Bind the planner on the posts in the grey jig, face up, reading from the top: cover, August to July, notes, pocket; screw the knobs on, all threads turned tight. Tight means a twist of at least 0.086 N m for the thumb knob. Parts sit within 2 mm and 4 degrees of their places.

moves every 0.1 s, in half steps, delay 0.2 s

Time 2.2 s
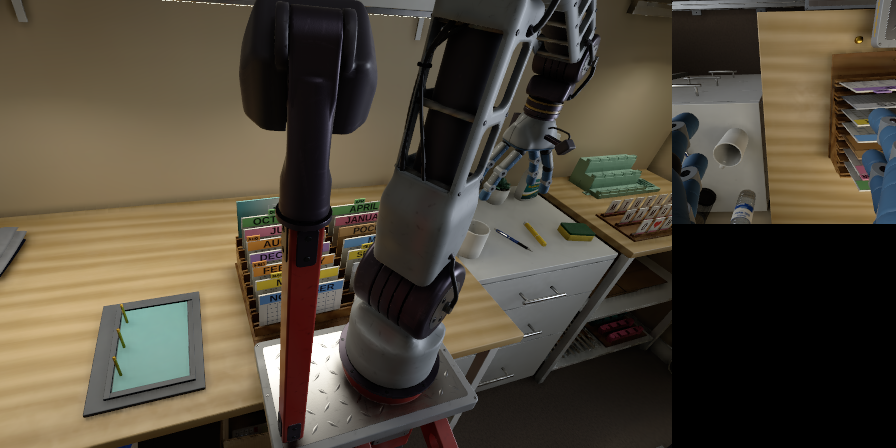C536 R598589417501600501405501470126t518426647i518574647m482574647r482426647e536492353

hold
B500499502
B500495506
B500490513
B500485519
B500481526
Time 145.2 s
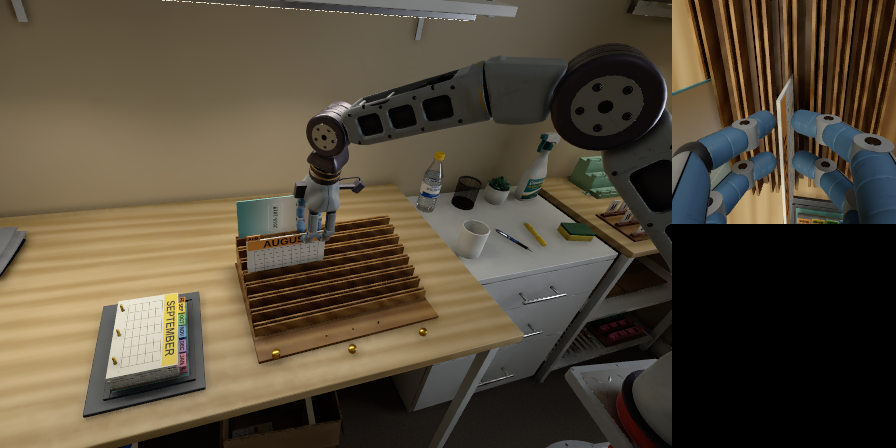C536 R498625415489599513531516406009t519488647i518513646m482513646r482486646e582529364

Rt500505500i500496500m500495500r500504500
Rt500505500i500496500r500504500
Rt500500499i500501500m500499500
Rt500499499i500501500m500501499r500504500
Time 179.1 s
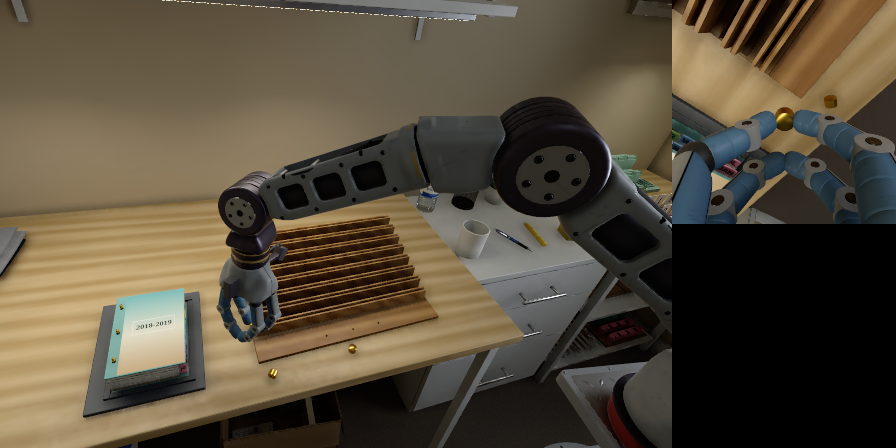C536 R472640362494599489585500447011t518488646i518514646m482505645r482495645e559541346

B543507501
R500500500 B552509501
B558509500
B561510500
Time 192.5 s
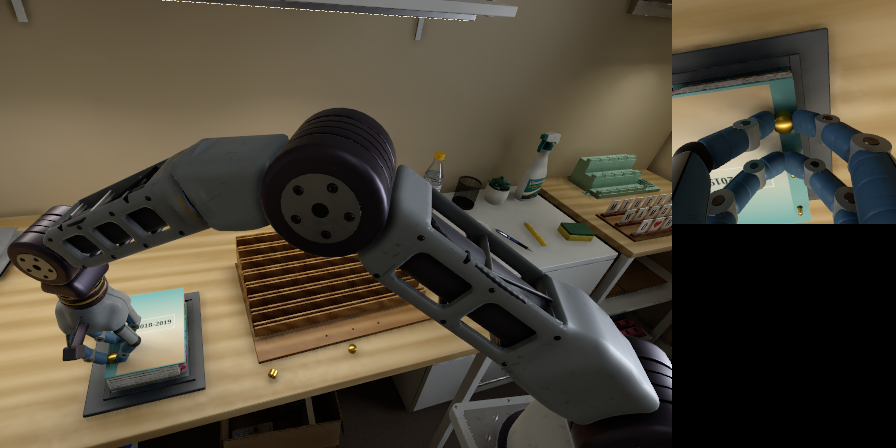C536 R418646354500599512400499505010t518487646i518513646m482505646r482495646e501544326

R514500493502618500500t500512495i500480490
R511500489502620500500
R509500487500620500500
R507498485500618500500
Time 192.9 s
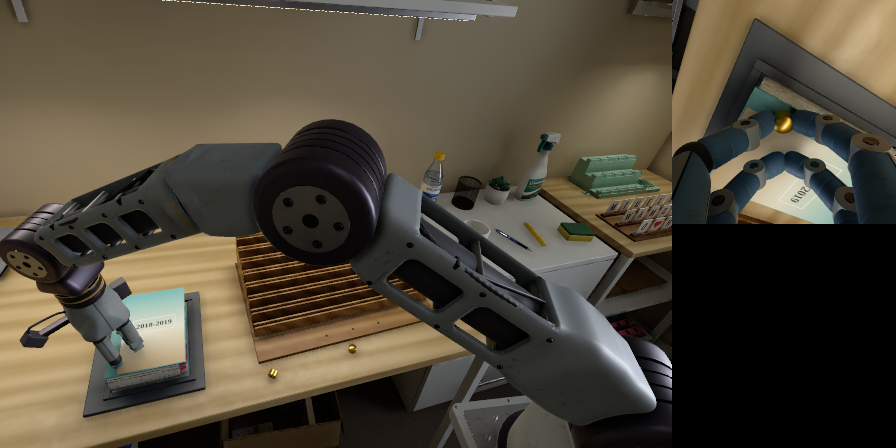C536 R421646352510599507442500581010t518487646i518513646m482505646r482495646e499547327

R503498484502618500500
R499500484502618500500
R495500484500618500500
R493500486500620500500
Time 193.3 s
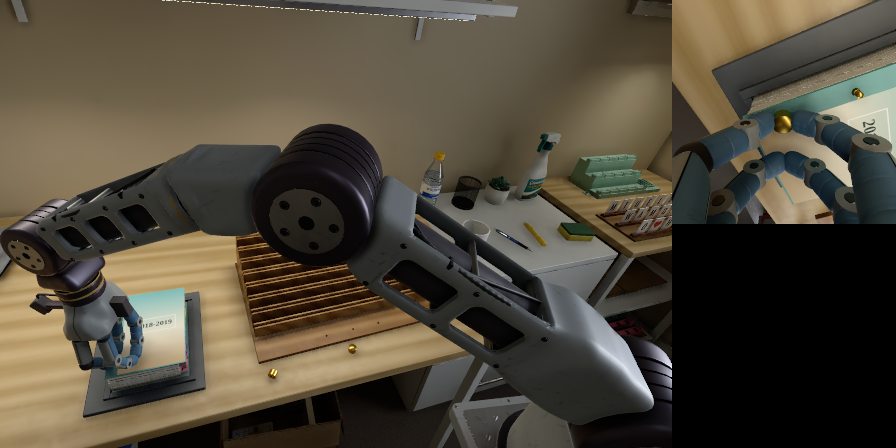C536 R422646348511599496537500593010t518487646i518513646m482505646r482495646e499548329

R489498487502620500500
R487498491502618500500
R485498493500618500500
R486498495500602500500t500507497i500489496m500490495r500510495
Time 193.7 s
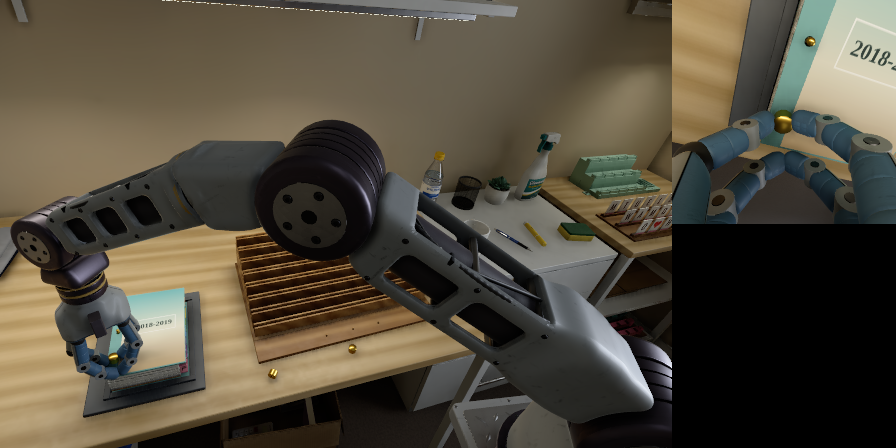C536 R420646346505599489592500540010t518487646i518513646m482505646r482495646e500547330

R490498499502570500500t500501500i500499500m500499500r500501500
R494498498502540500500t500499500i500501500m500501500r500499500
R498500498500516502500
Rt500499499i500500499m500500499r500500499
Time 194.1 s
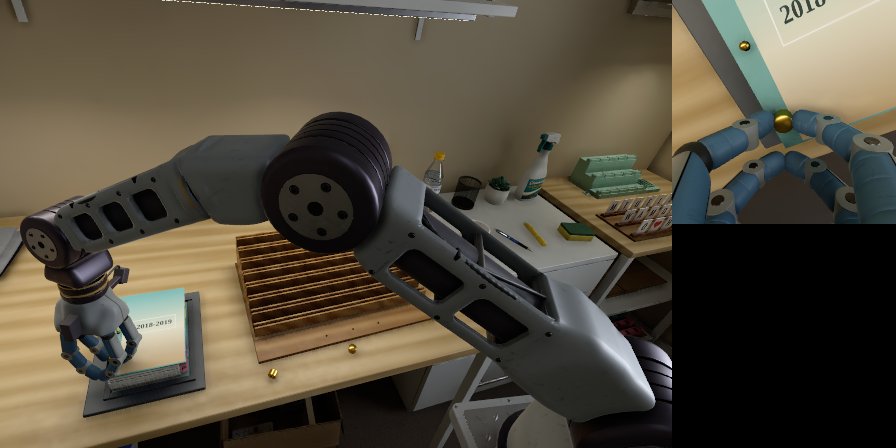C536 R417646345498599488599500483014t518485647i518515647m482507646r482493646e501545330

R500500500500500500500i500500499m500501500r500499500
Rt500496500i500504500m500504500r500496500
Rt500494500i500507500m500510500r500490500
Rt500496500m500511500r500490500
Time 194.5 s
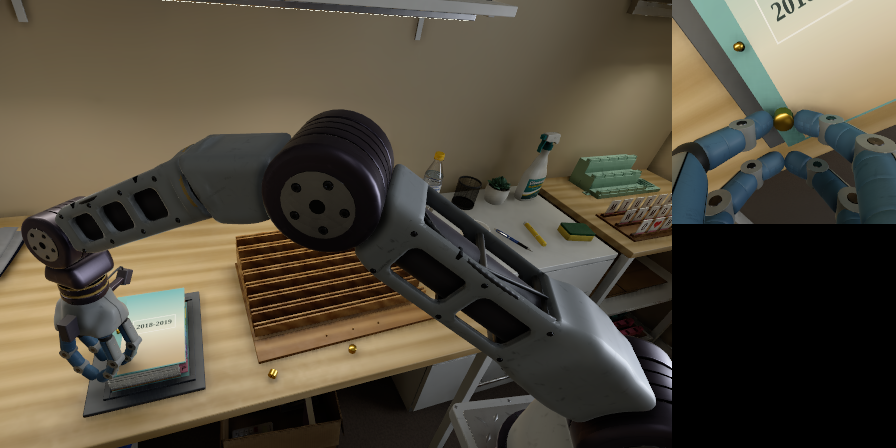C536 R417646345498599488598500483017t518484646i518516646m482508646r482492646e501545330

Rt500499500i500503500r500492500
R502498502500478500500t500501500i500499500
R508496501500434500500
R514496503500400500500
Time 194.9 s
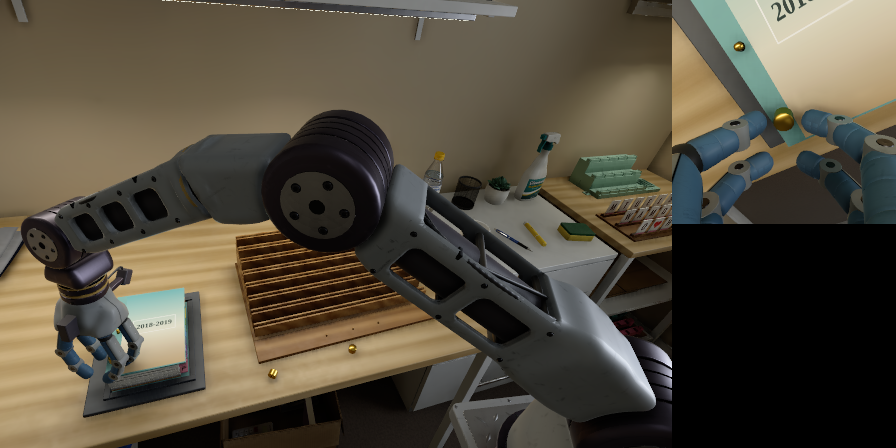C536 R417646345499599488599500489025t518480646i518521646m482519646r482482646e501545330

R514498503498388500500
R513500507498388500500
R511500509500388500500
R511498511500388500500
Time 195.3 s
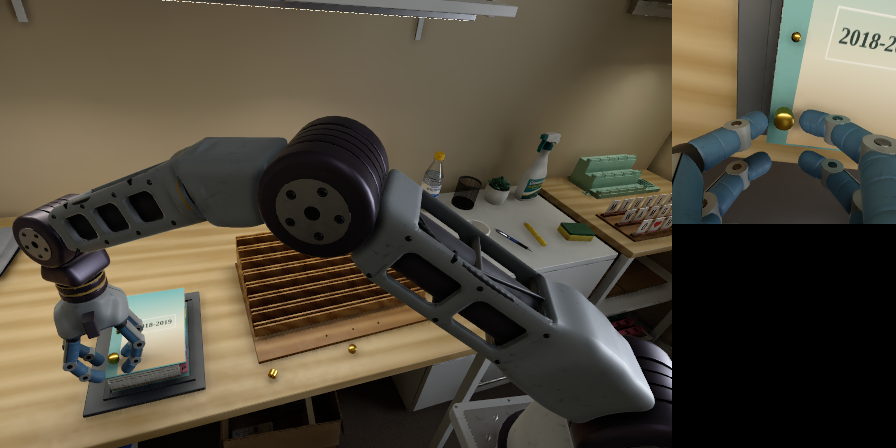C536 R420645346507599490578500563024t518480646i518520646m482519646r482481646e500547330

R507500514498388498500
R503500516498388500500
R499500516500386500500
R497498514500386500500
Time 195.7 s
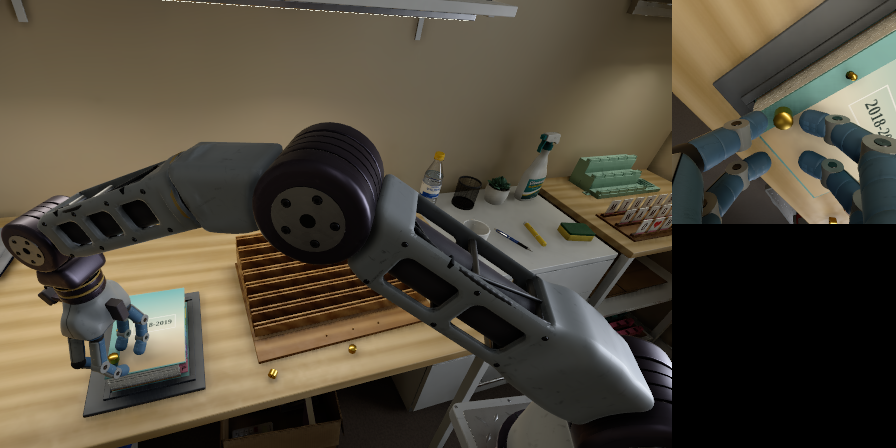C536 R422645349512599499504500600024t518480646i518520646m482519646r482481646e499548328

R493500513498388500500
R491500513498388500500
R491500509500388500500
R488500507500388500500
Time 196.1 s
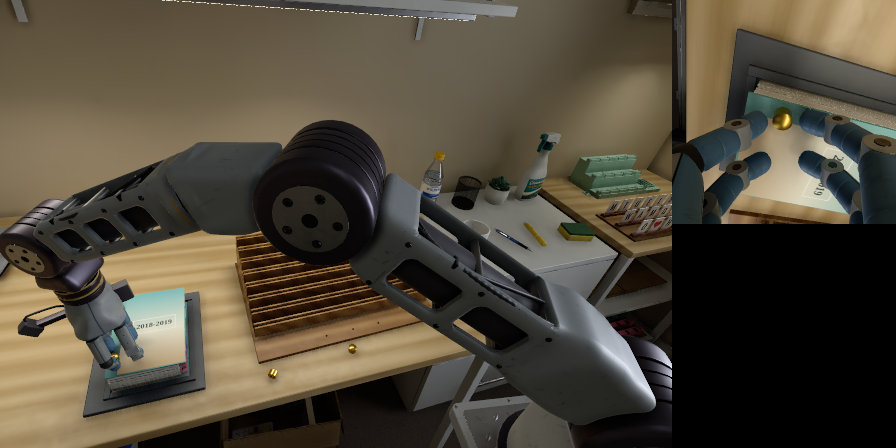C536 R420645353508599510421500561024t518480646i518520646m482519646r482481646e500546327

R486500505498388500500
R484500503498386500500
R486500497498386500500
R486500495500388500500
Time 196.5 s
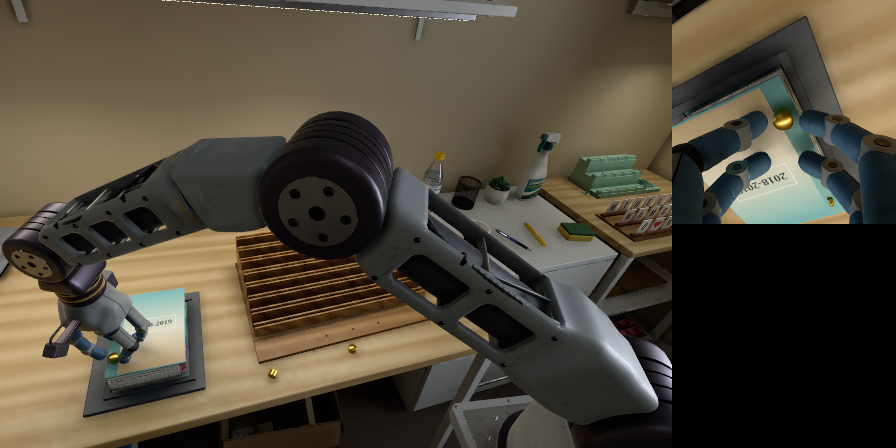C536 R417645354499599512400500491024t518480646i518520646m482519646r482481646e501543326

R487500493500388500500
R489500489498388500500
R491500489498390500500
R495500486498392500500
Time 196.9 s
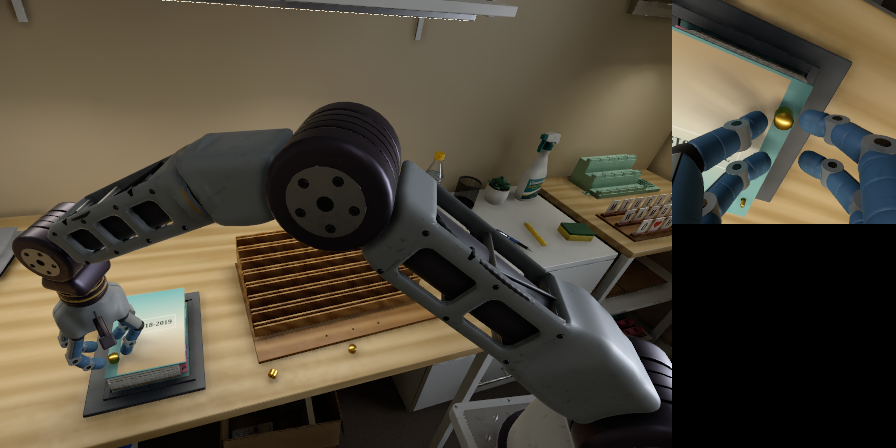C536 R414645352490599506449500414024t518480646i518520646m482519646r482481646e503541327

R497500486498392500500
R501500486498392500500t500502500i500499500m500499500r500501500
R503500488498390500500t500504500i500496500m500496500r500504500
R507500487498388500500t500504500
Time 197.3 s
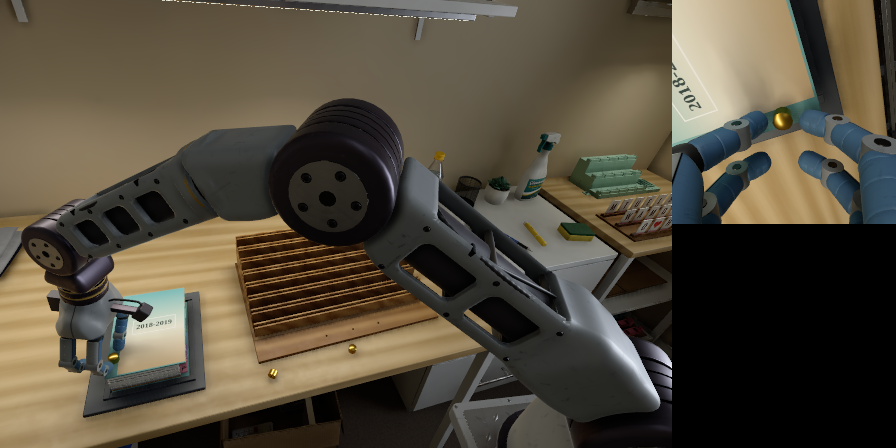C536 R414645348489599497528500404022t518482646i518519646m482519646r482482646e503541328

R509500487498388500500t500504500i500496500m500496500
R509500489498400500500t500504500i500496500m500496500r500504500
R506504496500442500500t500502500i500496500
R502506498t500499500i500496501m500496501r500504501
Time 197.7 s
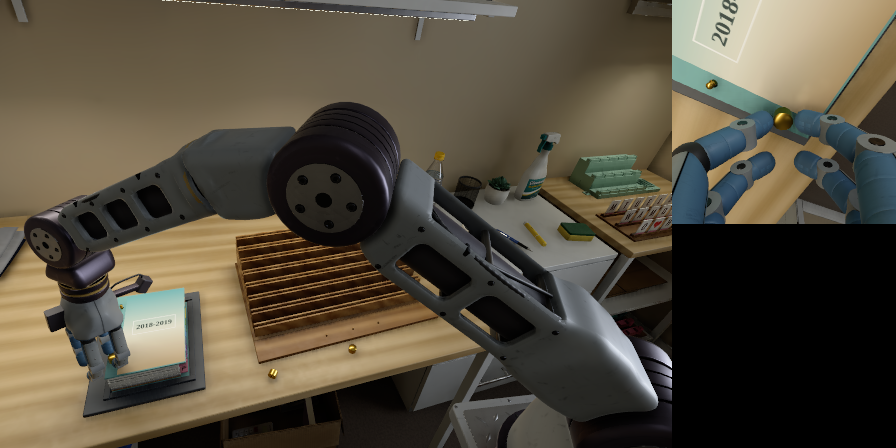C536 R416645346494599490583500444014t518485647i518515646m482515646r482485646e502543330

Ri500501500m500496501r500504501
Rm500496500r500504500
Rm500494500r500506500
Rm500494500r500506500
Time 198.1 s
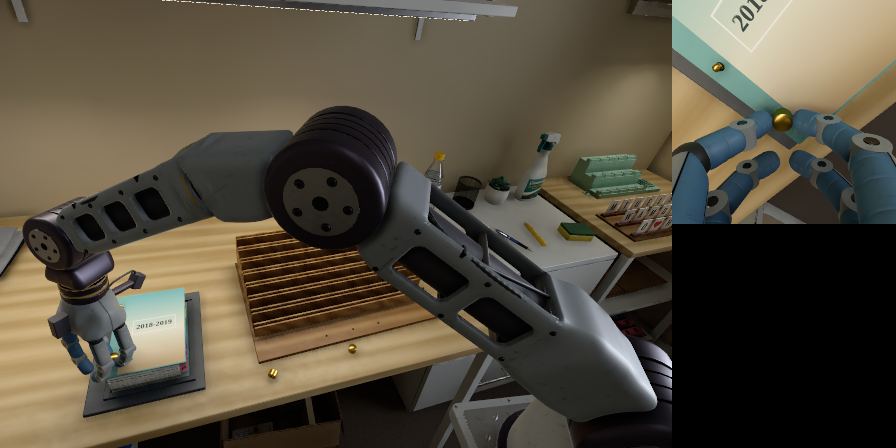C536 R416646346494599490587500451016t518484647i518515647m482510647r482490647e502544329

Rt500502499i500498499m500498499r500502499
Rt500508497i500489496m500491495r500508495
R500502500498500500500t500513495i500482493m500484491r500516491
Rt500515494i500480491m500481490r500519490
R498500502500514500500i500481492m500482491r500518491
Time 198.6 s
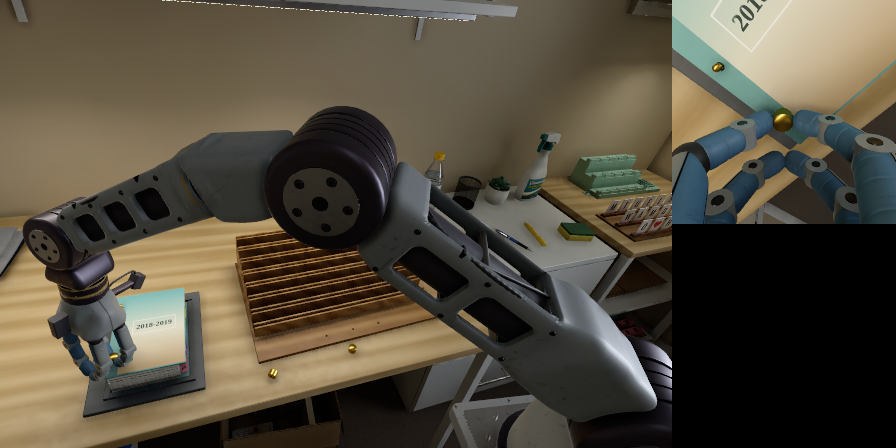C536 R416646346494599490587500451012t518486646i518513646m482506646r482494646e502544330

R494500506502558500500
R491500511502600500500
R491502513500614500500t500513495
R495502512500614500500
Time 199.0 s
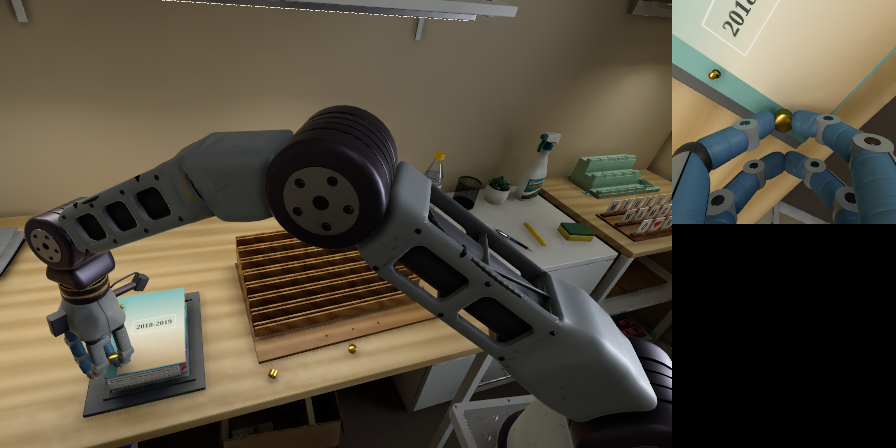C536 R414646347491599493561500421010t518487646i518513646m482505645r482495645e503543329

R497500514502610500500
R501500514502608500500
R503502514502608500500
R507502514502608500500
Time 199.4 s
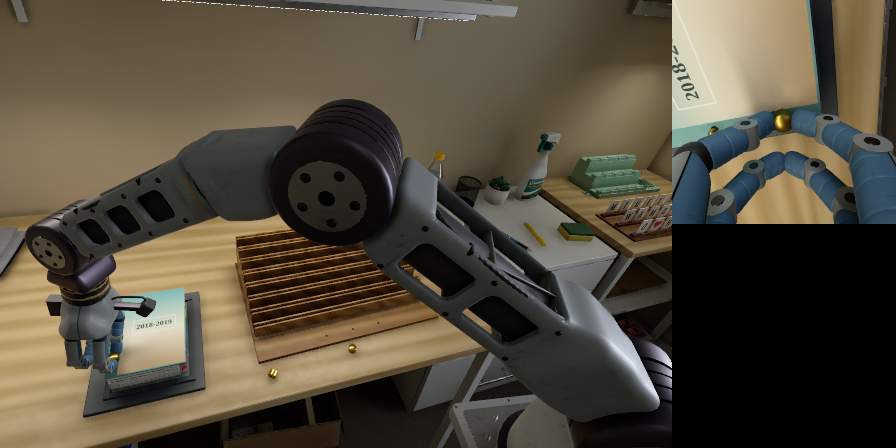C536 R414646350488599501493500400010t518487646i518513646m482505646r482495645e503541328

R509500511500610500500
R511500511500612500500
R513502507502614500500
R514502505502618500500
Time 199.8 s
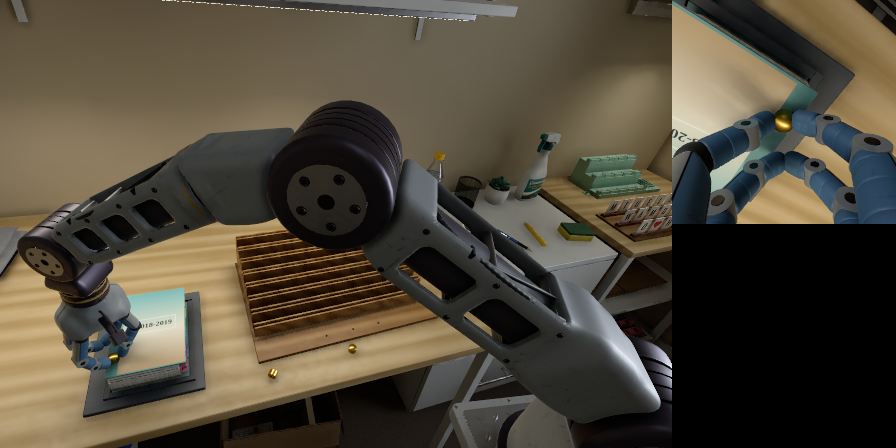C536 R415646353492599509422499438010t518487646i518513646m482505646r482495645e502542327

R516500501502620500500
R516500499500620500500
R514500495500618500500
R513500491502618498500
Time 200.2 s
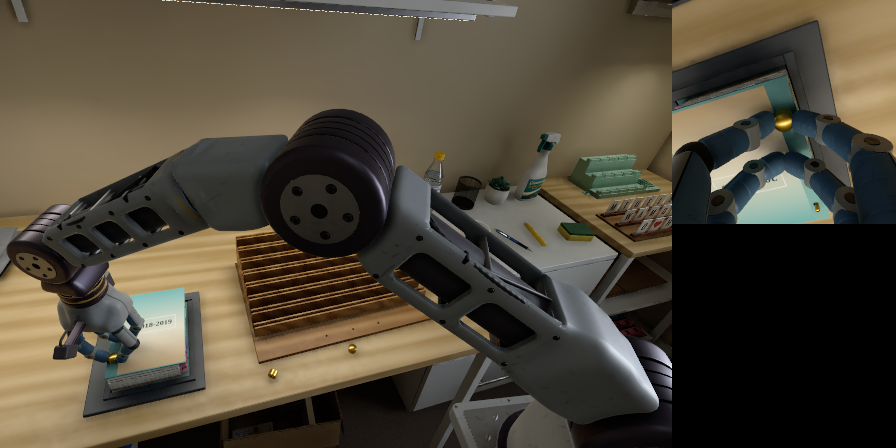C536 R419646354503599511405500532010t518487646i518513646m482505646r482495645e501544327

R509502489502618498500
R507502487500620500500
R505500486500620500500
R503500484502618500500
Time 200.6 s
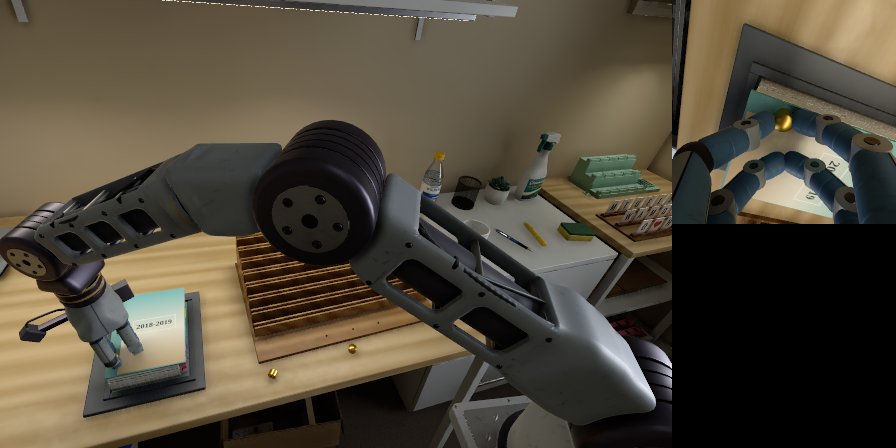C536 R422646352511599505455500589010t518487647i518513646m482505646r482495645e499547328

R499502484502618500500
R495502486500618500500
R491500487500618500500
R489500489502620498500
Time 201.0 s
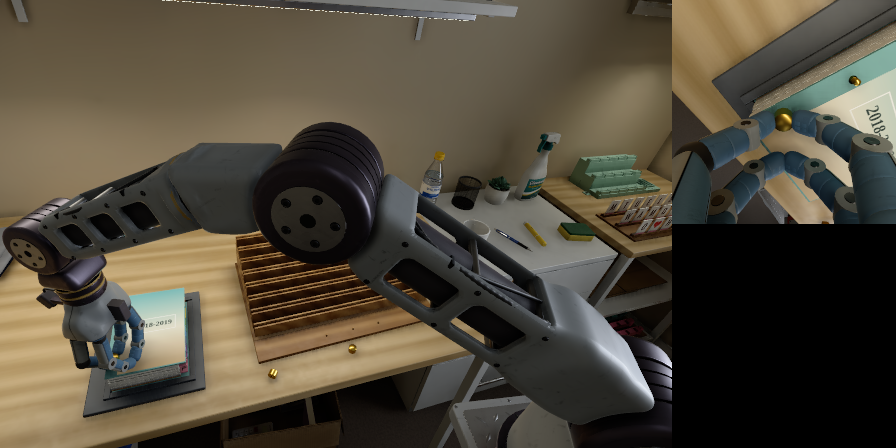C536 R421646348510599494551500586010t518487646i518513646m482505646r482495645e500548329

R487502493500620498500
R486502495500618500500i500482492m500483492r500516492
R488500497502598500500t500506498i500491497m500492497r500508497
R492500499500564500500t500499500i500500501m500499500r500501500
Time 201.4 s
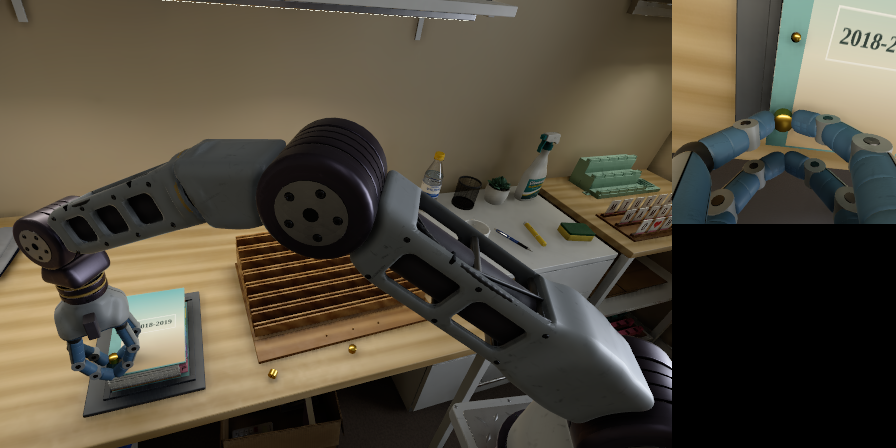C536 R419646346503599488597500525010t518487647i518513646m482505646r482495645e501546330

R494502500500534500500i500501500m500501500r500499500
R498502500
Rt500500499i500501499m500501499r500500499
Rt500499499m500501499r500499499
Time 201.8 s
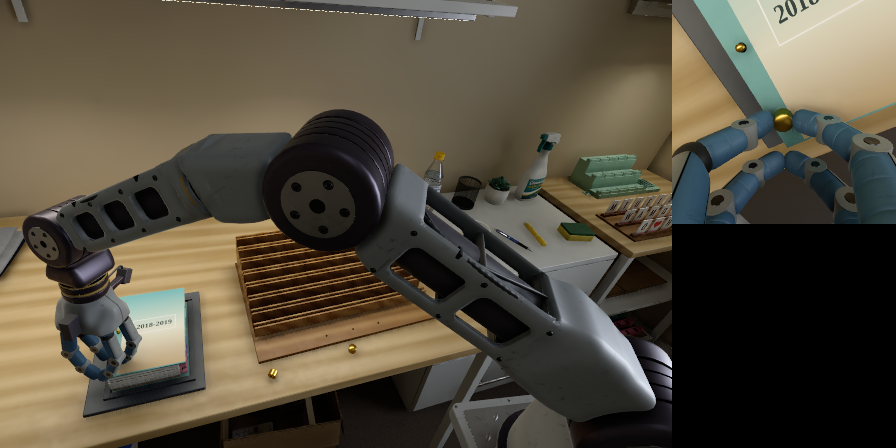C536 R417646346498599488598500483014t518485647i518515647m482507646r482493646e501545330

R500500500t500495500i500505500m500505500r500495500
Rt500493500i500507500m500511500r500489500
Rt500495500i500505500m500510501r500490501
Rt500499500m500507501r500493501
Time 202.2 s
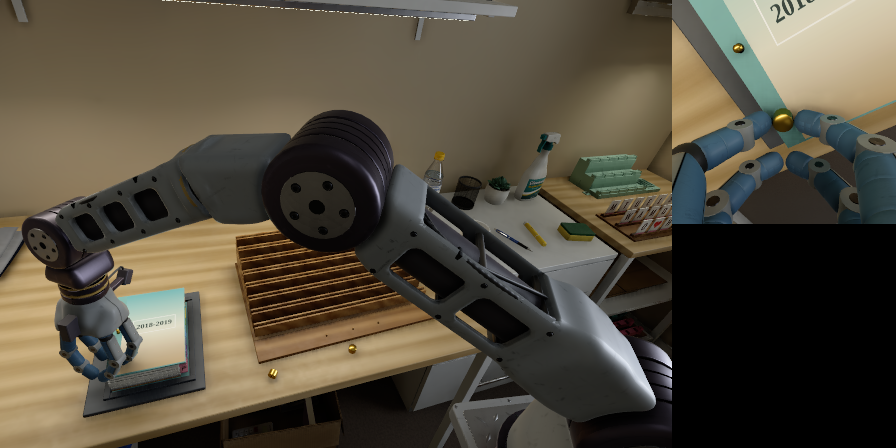C536 R417646345498599488599500483023t518480646i518519646m482512646r482488646e501545330

R504498500500470500500t500502501i500499501r500496501
R510494501500426500500t500502500m500502500
R512496503500396500500
R514498503498388500500i500499500
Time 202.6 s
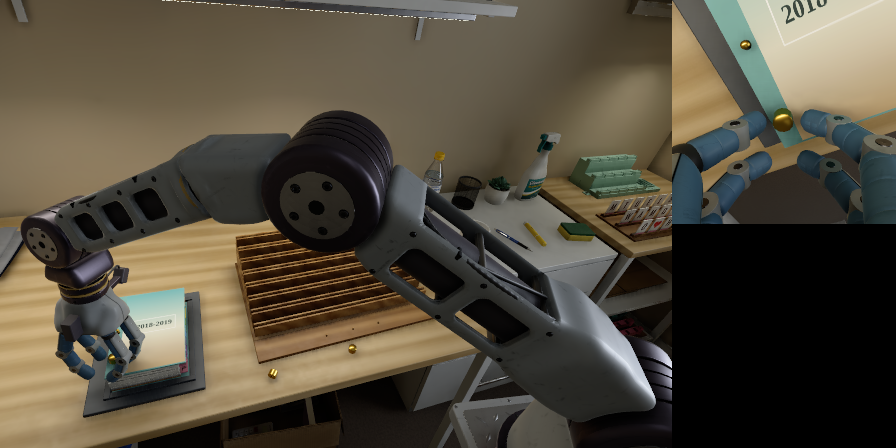C536 R418645346501599488600500509025t518480647i518520647m482519647r482481647e501545330

R513500507498388500500
R511498511498388500500
R509500513500386500500
R507500514500386500500
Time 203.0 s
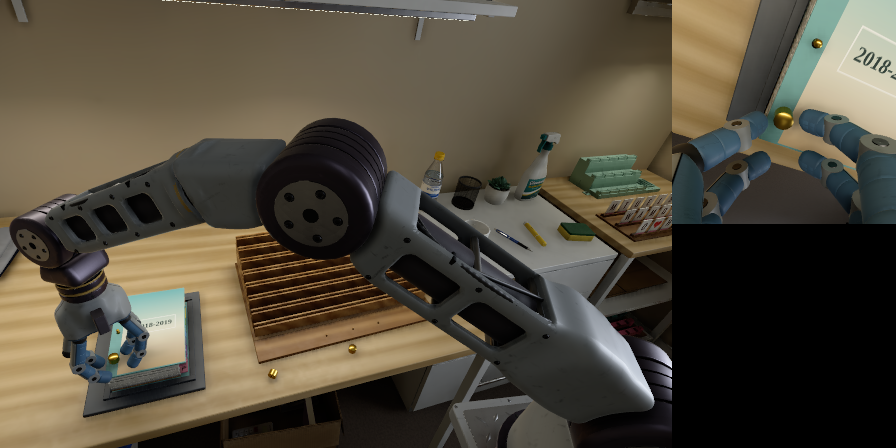C536 R421645347510599492560500580024t518480646i518520647m482519646r482481647e500547329

R501500514498388500500
R499500514498388500500
R497500514500388500500
R493500513500388500500
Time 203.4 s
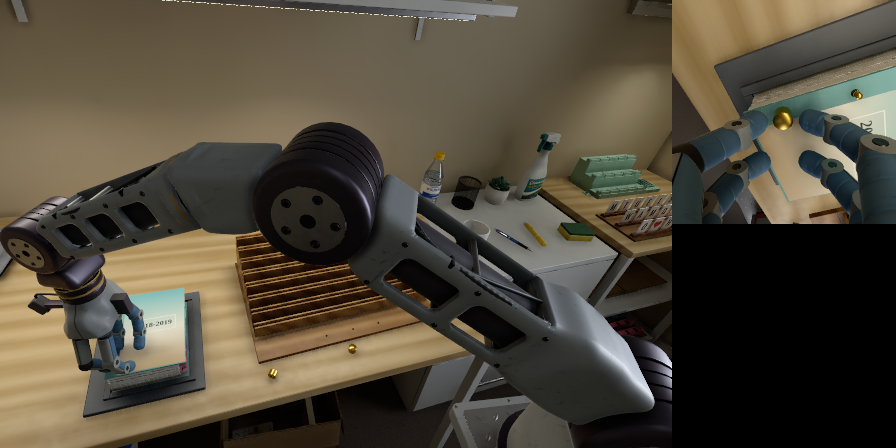C536 R422645351511599504469500595024t518480646i518520647m482519646r482481647e499547328

R491500511500388500500
R489500509498386500500
R486500507498386500500
R486502505500388500500
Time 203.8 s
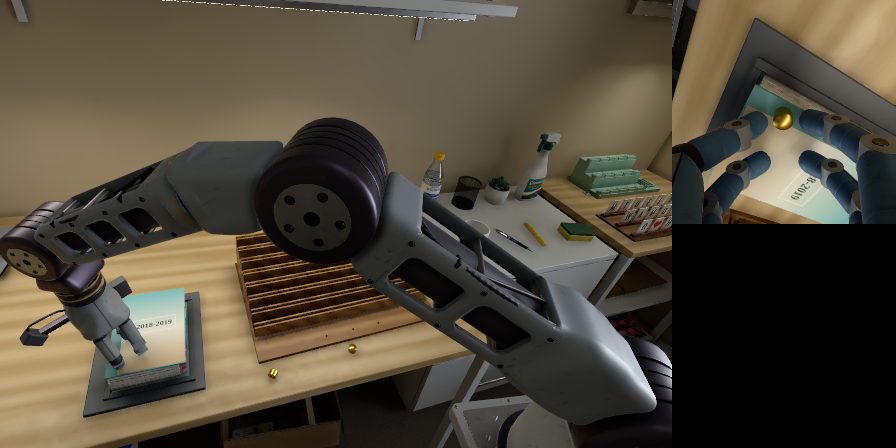C536 R420645353506599510413500548024t518480646i518520647m482519646r482481647e500545327

R486498501500388500500
R486500497498388500500
R488500495498388500500
R489500493498386500500
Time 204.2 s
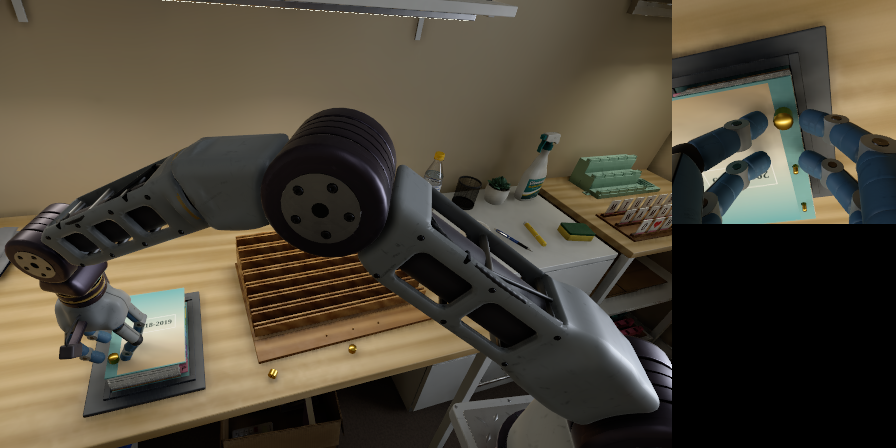C536 R416645354496599511406500467024t518480646i518520647m482519646r482481647e502543326

R489500489500388500500
R491500487500392502500
R495500486498392500500
R499500488498392500500
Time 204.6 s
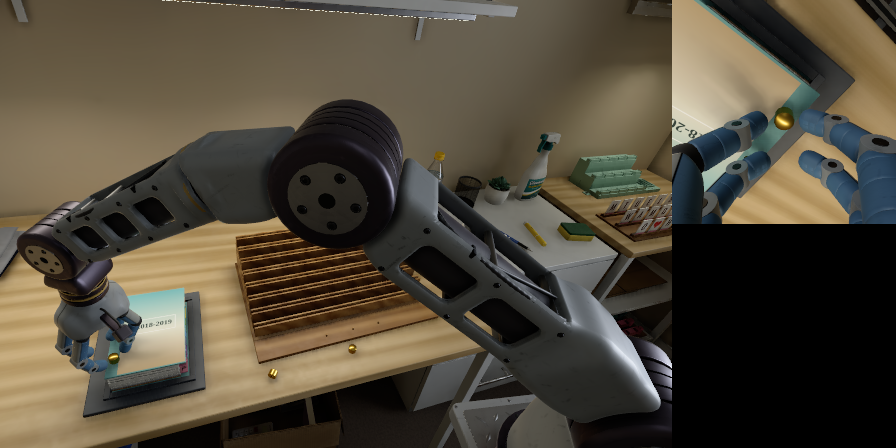C536 R414645351488599504471500404024t518480646i518520647m482520646r482481647e503541327

R501500486498392500500t500503500i500496500m500497500r500503500
R503498486498390500500t500504500i500494500m500495500r500505500
R505500488498388500500t500504500i500494500r500505500
R509500489500386500500t500504500i500494499m500495500r500505500
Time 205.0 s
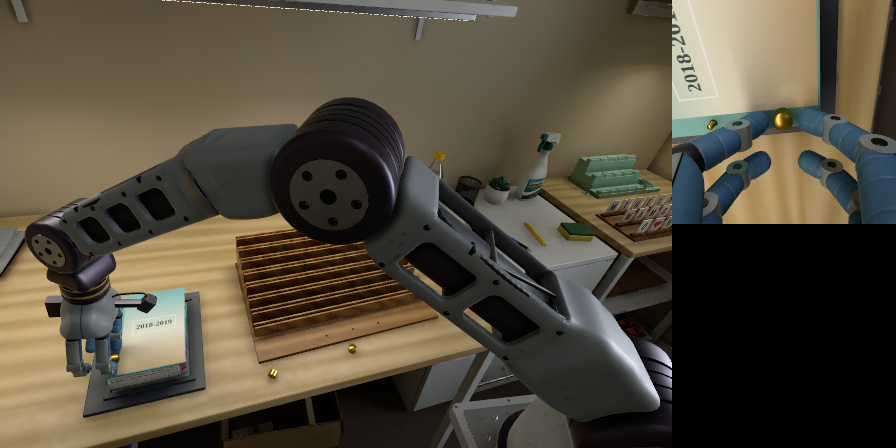C536 R414645348489599495541500409018t518483646i518517647m482517646r482483647e503542329

R509502491500408500500t500504500i500494499m500495500r500505500
R506506496498452500500t500504500i500499499m500495500r500505500
Rt500499500m500495500r500505500
R500504500m500495500r500505500
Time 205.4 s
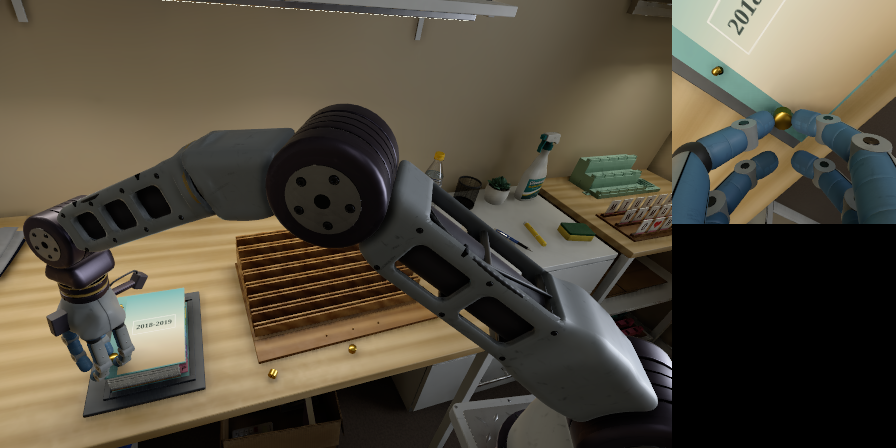C536 R416645346494599489587500451013t518486647i518514647m482512647r482489647e502543330

Rm500495500r500506500
Rt500501500m500497500r500502500
Rt500506498i500492497m500494497r500507496
Rt500511496i500485494m500487493r500514492
R498502498t500515494i500480491m500482490r500518490
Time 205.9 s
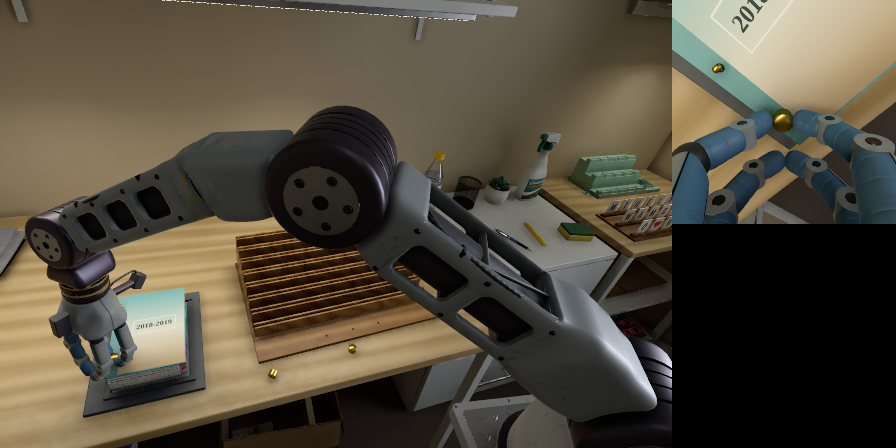C536 R416646346494599489587500451011t518486646i518513646m482506646r482495646e502544330

hold
Ri500480491r500518491
R498500502502522500500m500483491
R492500507502568500500
R491500509500604500500
R493500513500614502500
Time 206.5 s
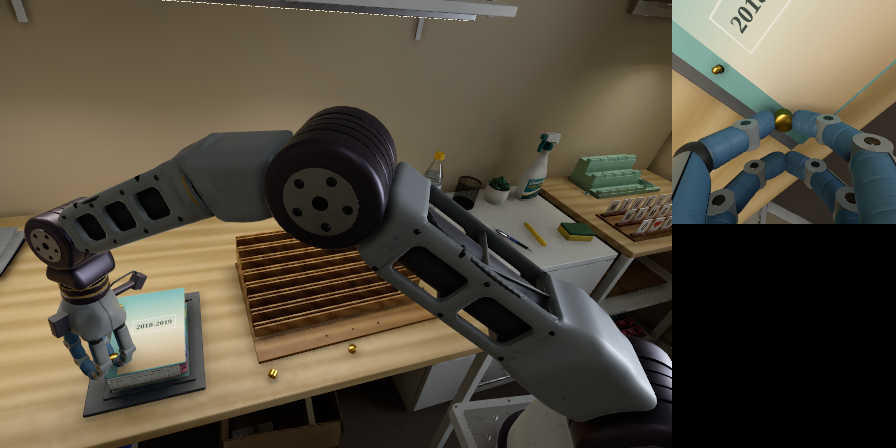C536 R415646346493599491580500440011t518487646i518513646m482506646r482495646e502543329

R495502514502612500500
R497500514502610500500
R501500514500610500500
R503500514500610500500
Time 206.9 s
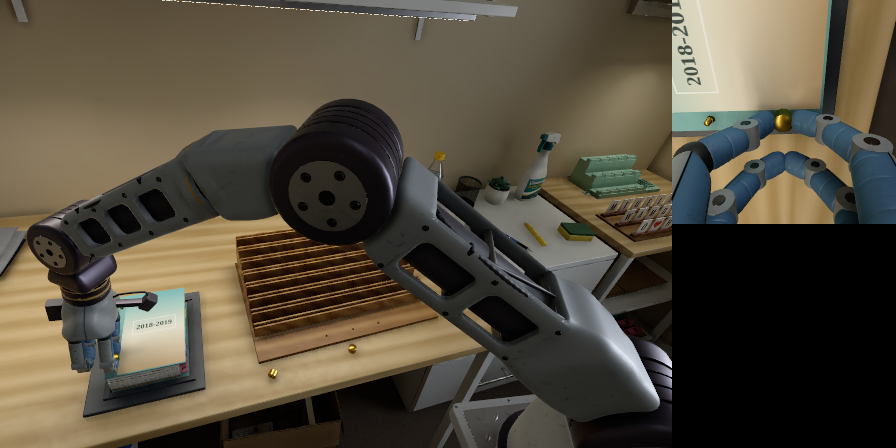C536 R414646349488599499509500400010t518487646i518513646m482506646r482495646e503541328

R507500514502608500500
R509500511502610500500
R511500509500612500500
R513500507500614500500
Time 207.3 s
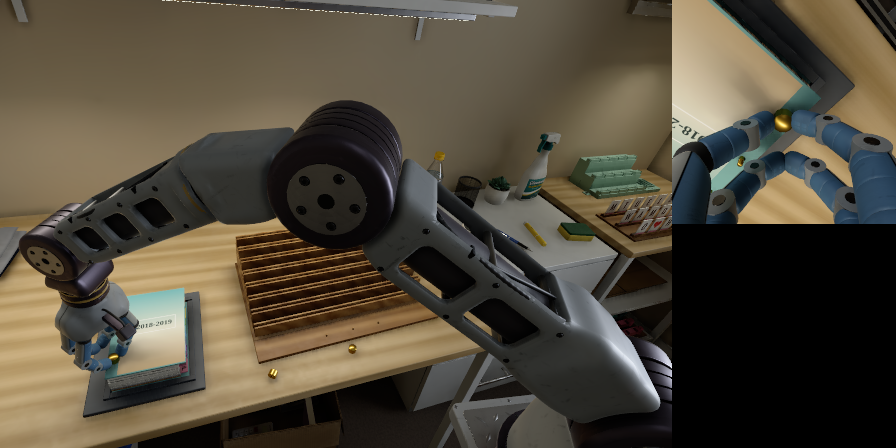C536 R415646352491599508433500425010t518487646i518513646m482506646r482495646e502542327

R514500505502618500500
R516500501502620500500
R516500497502620500500
R514500495500618500500
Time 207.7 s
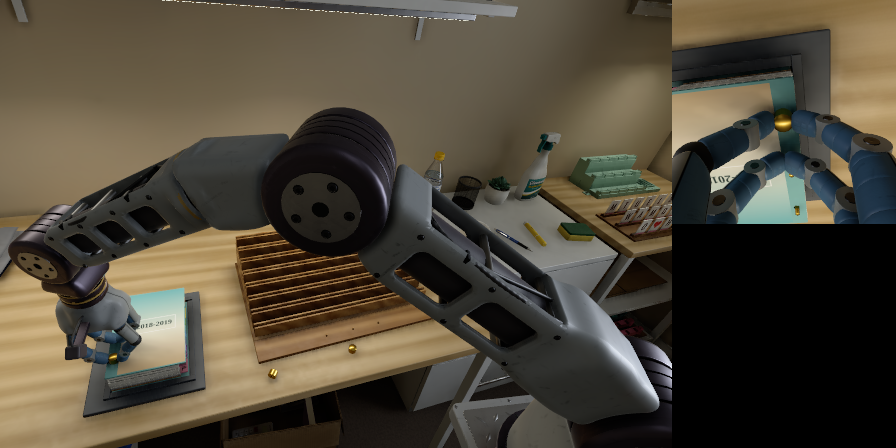C536 R418646354500599512400500503010t518487646i518513646m482506646r482495646e501544326

R513500491500618500500
R511500489502620500500
R507500485502620500500
R503500484500618500500
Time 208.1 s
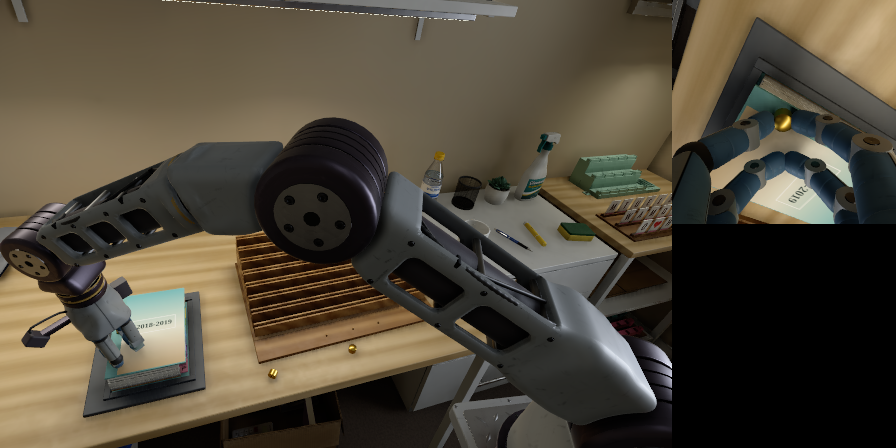C536 R421646352509599507440500580010t518487647i518513646m482506646r482495646e500547327

R501500484500618500500
R497500484500618500500
R495500486500618500500
R491500487502618500500
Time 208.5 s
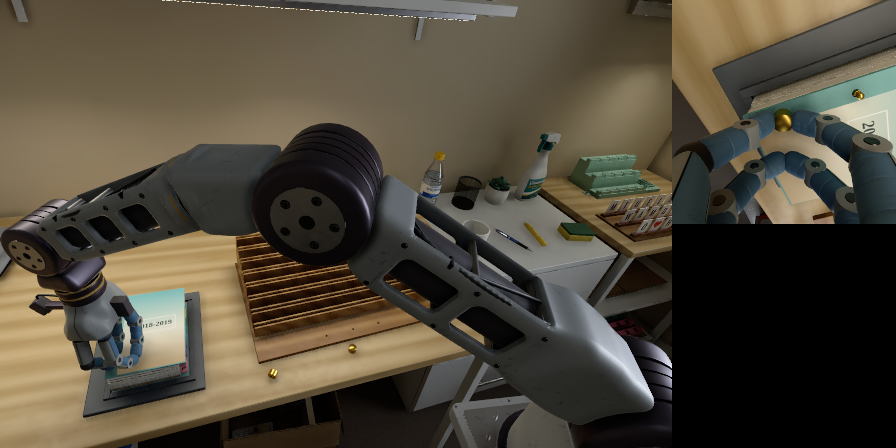C536 R422646349512599497524500597011t518487646i518513646m482506646r482495646e499548329

R489500489502620500500
R485500493500620500500
R486500495500616500500t500512495i500484493m500485492r500515492
R488500499500590500500t500505498i500493497m500494497r500506497
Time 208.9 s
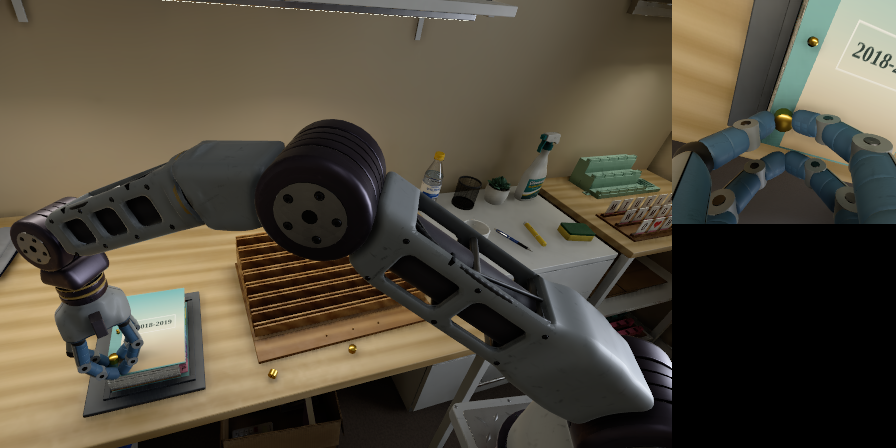C536 R420646346505599489591500541010t518487647i518513646m482506646r482495646e500546330

R492500499500558500500t500499500i500500501m500501500r500500501
R496500500500528500500i500501500r500499500
R500500500500510500500t500499500
R500502500i500501499m500500499r500499499
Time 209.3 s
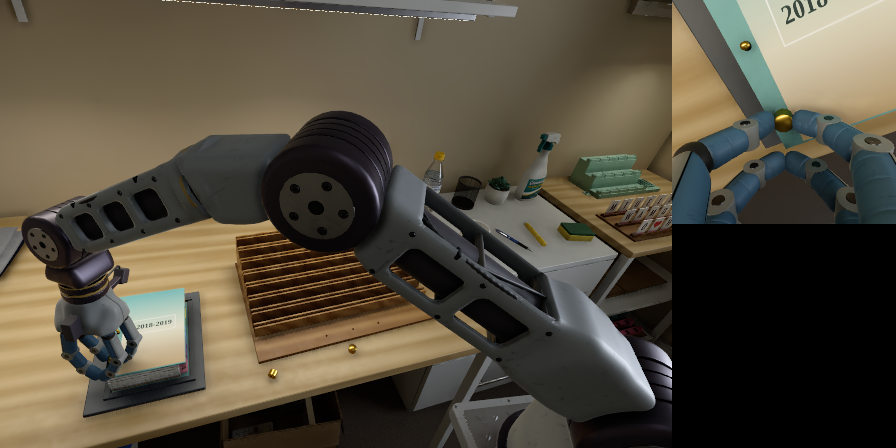C536 R417646345498599488599500484013t518485647i518514647m482507646r482494646e501545330

Rt500498500i500502500m500502500r500498500
Rt500494499i500506500m500507500r500493500
Rt500494500i500508501m500510501r500489501
R500500500t500497500i500509501m500509501
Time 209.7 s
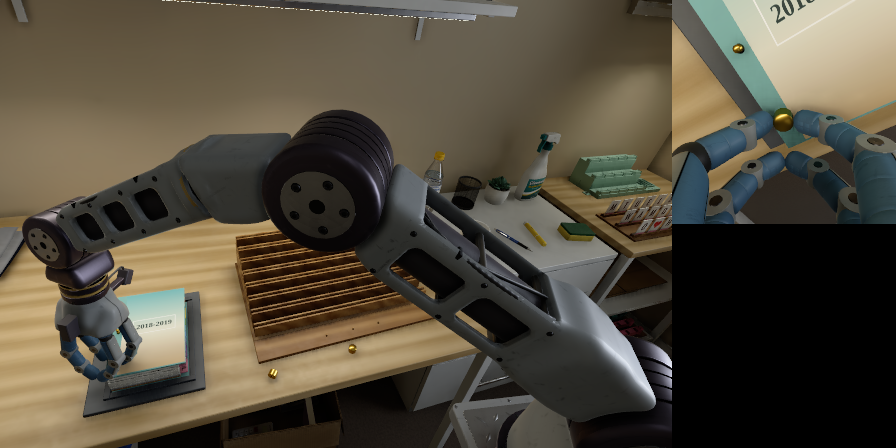C536 R417646345498599488598500482018t518482647i518516646m482510646r482491646e501545330

Rt500501500i500507500r500493500
R502500500500482500500i500506500m500503500r500497500
R508496499500438500500
R514494501500402500500i500498500
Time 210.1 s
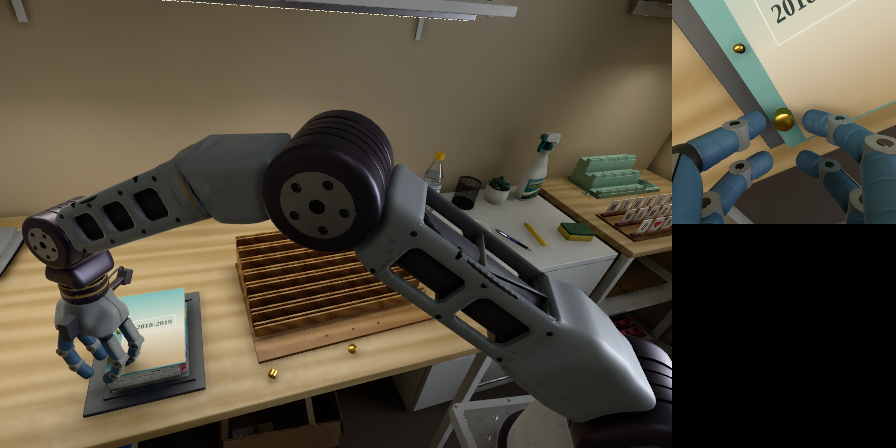C536 R417646345498599488599500488029t518480646i518525646m482518647r482481646e501545330

R514496505500390500500i500495500
R513500507500388500500i500494500
R511500509498386500500
R509500511498386500500
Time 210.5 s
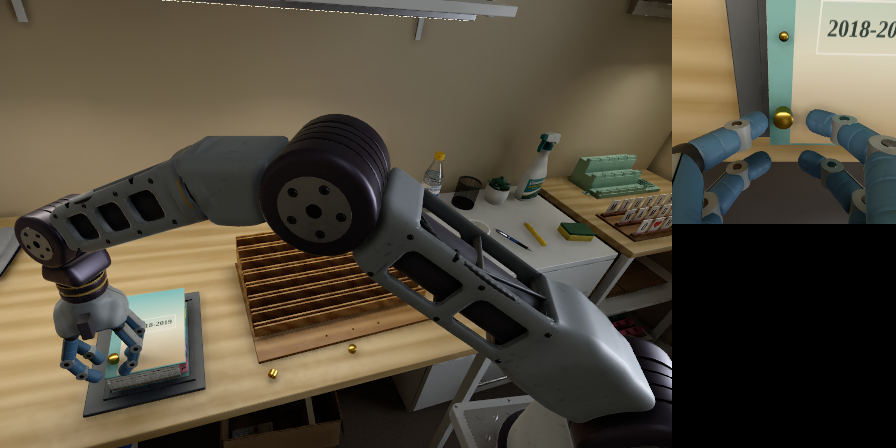C536 R420645346506599490585500552027t518481646i518523646m482519646r482481647e500547329

R507500514500388500500
R503500514500388500500
R501500516500388500500
R497500514500388498500
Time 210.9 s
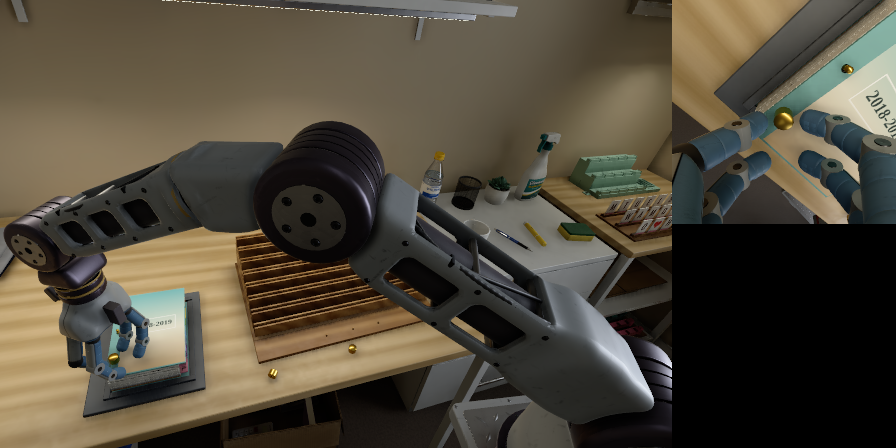C536 R422645349512599498517500599024t518481646i518520646m482519646r482481647e499547328

R495498512500388498500
R491500511498386500500
R489500511498386500500
R487500509500388500500
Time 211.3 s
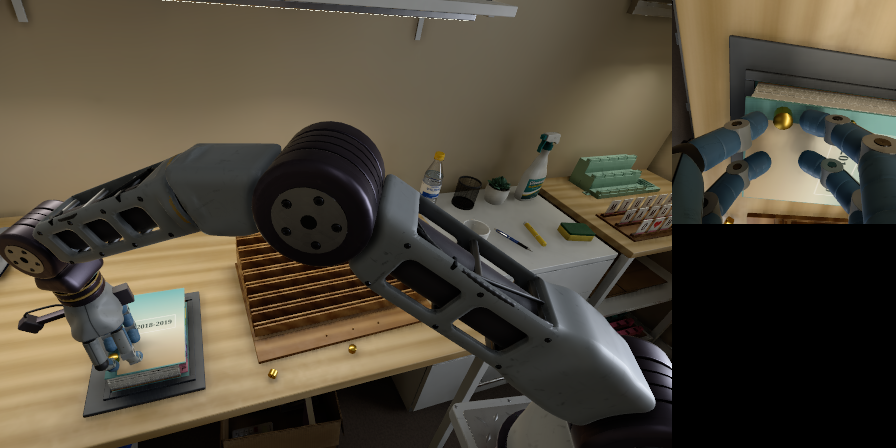C536 R421645352510599508437500578024t518481646i518520646m482519646r482481647e500546327

R486500505500388500500
R486500501498388500500
R486502499498388500500
R486500497500386500500
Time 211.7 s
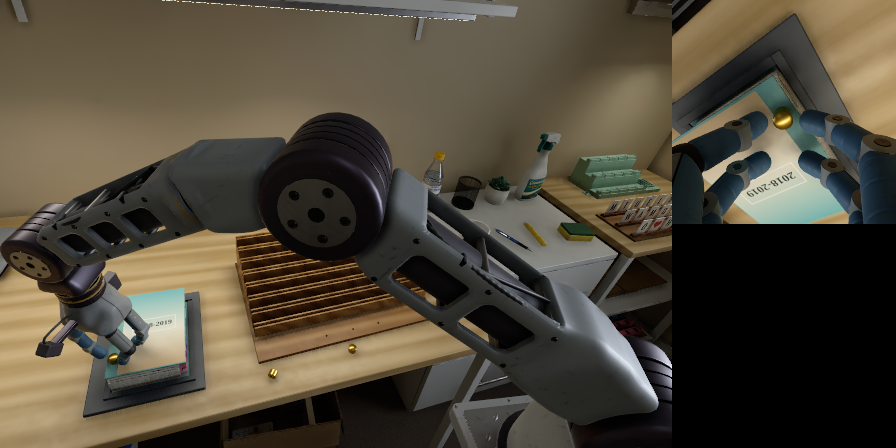C536 R418645354500599513400500504024t518481646i518520646m482519646r482481647e501543326

R487500493500386500500
R489500489498388500500
R491500489498390500500
R495500486500392500500
